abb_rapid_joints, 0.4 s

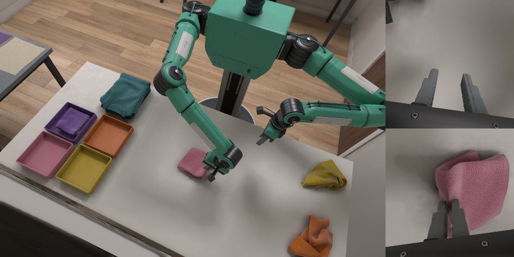R joints 93 -8 -119 68 -82 84 -105, 588 65 46, 0 -36 -93, -1 -93 36, 7. L joints 86 68 -86 137 85 -77 -30, 426 234 183, 14 -20 -97, -98 14 -17, 35. Torso joints 609. Base. Camera 976 118 1049, -47 -17 -86, -41 91 4
T_ROB_R: MoveAbsJ [93.1,-8.4,-119.2,68.1,-81.5,84.3,-105.4], vmax, fine, tool0;
T_ROB_R: g_MoveTo 7.4;
T_ROB_L: MoveAbsJ [86.2,67.7,-86.1,136.6,85.5,-77.3,-29.7], vmax, fine, tool0;
T_ROB_L: g_MoveTo 34.6;
Set_torso [608.6];
Set_base [0.0,0.0,0.0];

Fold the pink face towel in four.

T_ROB_R: MoveAbsJ [91.5,-11.2,-119.7,64.4,-81.8,85.0,-106.1], vmax, fine, tool0;
T_ROB_R: g_MoveTo 5.2;
